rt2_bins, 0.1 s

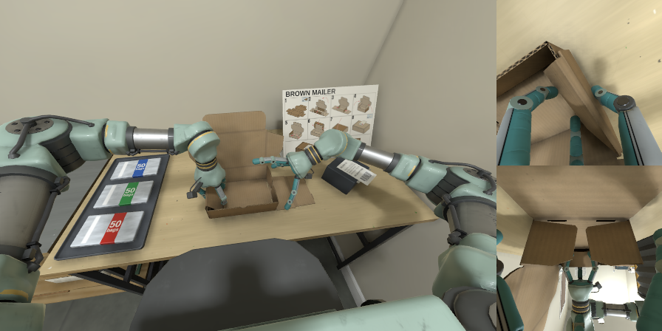R 462 -135 78, -2 82 -58, -87 27 41, 142, tips 0 -109 127, 93 54 130, -93 54 130. L 454 60 38, 0 0 -100, 0 100 0, 59, tips 0 30 152, 33 -27 148, -31 -26 147. Base. Camera 105 -13 529, 69 -9 -72, -13 -99 0

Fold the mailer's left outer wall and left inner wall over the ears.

0 128 134 128 128 128 128 0 128 128 128 128 128 128 128 128 128 128 128 128 128 128 128 175 128 128 128 128 128 128 128 128 128 128 128 128
